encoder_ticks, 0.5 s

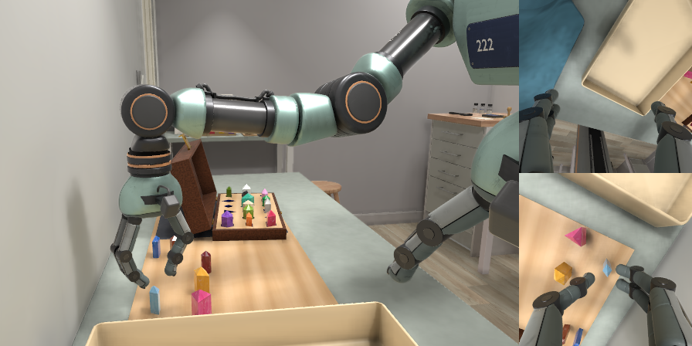R joints 44 -16 51 -12 -95 -17, 619 -89 76, 0 0 -100, 89 45 0, 29, tips 0 -24 146, 12 23 147, -12 22 147. L joints 0 48 130 68 -107 157, 364 282 189, 0 -26 -97, 50 -84 23, 126, tips 0 75 145, 12 -74 147, -12 -74 147. Torso joints 763. Base. Camera 566 505 348, -17 -96 -21, -99 17 0
2544,1868,2630,1916,962,1858,29,0,-24,146,12,23,147,-12,22,147,2047,2590,3527,2825,831,3829,126,0,75,145,12,-74,147,-12,-74,147,763,0,0,2048

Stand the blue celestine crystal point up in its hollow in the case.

2550,1873,2588,1922,997,1857,18,0,-16,144,12,17,146,-12,17,146,2047,2590,3526,2825,830,3829,126,0,75,145,12,-74,147,-12,-74,147,763,0,0,2048
